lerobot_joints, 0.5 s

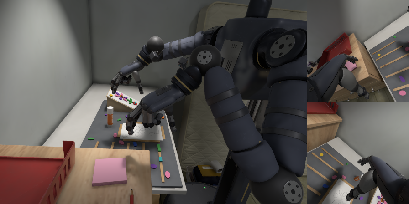R joints 64 35 -69 124 38 -98 75, 487 -91 256, 0 0 -100, 100 0 0, 96, tips 15 -12 123, 23 106 124, 6 106 125, -10 39 70, -22 38 62. L joints 20 34 -13 141 30 -112 36, 425 225 268, 0 0 -100, -100 0 0, 96, tips 15 12 123, 23 -106 124, 6 -106 125, -10 -40 66, -21 -39 59. Torso joints 750. Base. Camera 509 637 531, -17 -90 -40, -98 15 9
{"right_j1.pos": 63.8, "right_j2.pos": 35.5, "right_j3.pos": -69.3, "right_j4.pos": 124.0, "right_j5.pos": 37.7, "right_j6.pos": -97.9, "right_j7.pos": 74.8, "right_grip.pos": 100, "right_thumb_x.pos": 15.1, "right_thumb_y.pos": -12.3, "right_thumb_z.pos": 123.0, "right_index_x.pos": 23.2, "right_index_y.pos": 105.5, "right_index_z.pos": 124.3, "right_middle_x.pos": 5.9, "right_middle_y.pos": 106.3, "right_middle_z.pos": 125.3, "right_ring_x.pos": -9.7, "right_ring_y.pos": 39.5, "right_ring_z.pos": 70.5, "right_little_x.pos": -21.5, "right_little_y.pos": 38.3, "right_little_z.pos": 62.5, "left_j1.pos": 20.5, "left_j2.pos": 33.9, "left_j3.pos": -12.7, "left_j4.pos": 140.9, "left_j5.pos": 29.6, "left_j6.pos": -111.6, "left_j7.pos": 36.1, "left_grip.pos": 100, "left_thumb_x.pos": 15.1, "left_thumb_y.pos": 12.3, "left_thumb_z.pos": 123.0, "left_index_x.pos": 23.2, "left_index_y.pos": -105.6, "left_index_z.pos": 124.3, "left_middle_x.pos": 5.9, "left_middle_y.pos": -106.2, "left_middle_z.pos": 125.3, "left_ring_x.pos": -9.7, "left_ring_y.pos": -39.9, "left_ring_z.pos": 66.4, "left_little_x.pos": -21.2, "left_little_y.pos": -38.9, "left_little_z.pos": 59.4, "t1.pos": 750.1, "forward.pos": 0.0, "left.pos": 0.0, "turn_left.pos": 0.0}

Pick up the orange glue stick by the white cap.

{"right_j1.pos": 62.4, "right_j2.pos": 38.2, "right_j3.pos": -69.4, "right_j4.pos": 121.9, "right_j5.pos": 36.5, "right_j6.pos": -94.5, "right_j7.pos": 73.8, "right_grip.pos": 68, "right_thumb_x.pos": 15.2, "right_thumb_y.pos": 8.2, "right_thumb_z.pos": 124.3, "right_index_x.pos": 23.9, "right_index_y.pos": 82.4, "right_index_z.pos": 125.5, "right_middle_x.pos": 5.8, "right_middle_y.pos": 86.1, "right_middle_z.pos": 125.3, "right_ring_x.pos": -9.8, "right_ring_y.pos": 40.4, "right_ring_z.pos": 66.5, "right_little_x.pos": -21.4, "right_little_y.pos": 39.1, "right_little_z.pos": 59.6, "left_j1.pos": 24.2, "left_j2.pos": 35.8, "left_j3.pos": -11.1, "left_j4.pos": 136.3, "left_j5.pos": 40.1, "left_j6.pos": -111.6, "left_j7.pos": 46.2, "left_grip.pos": 67, "left_thumb_x.pos": 15.2, "left_thumb_y.pos": -8.6, "left_thumb_z.pos": 124.2, "left_index_x.pos": 23.9, "left_index_y.pos": -82.4, "left_index_z.pos": 125.5, "left_middle_x.pos": 5.8, "left_middle_y.pos": -86.0, "left_middle_z.pos": 125.3, "left_ring_x.pos": -9.7, "left_ring_y.pos": -39.8, "left_ring_z.pos": 66.6, "left_little_x.pos": -20.9, "left_little_y.pos": -38.7, "left_little_z.pos": 59.5, "t1.pos": 749.8, "forward.pos": 0.1, "left.pos": 0.0, "turn_left.pos": 0.0}
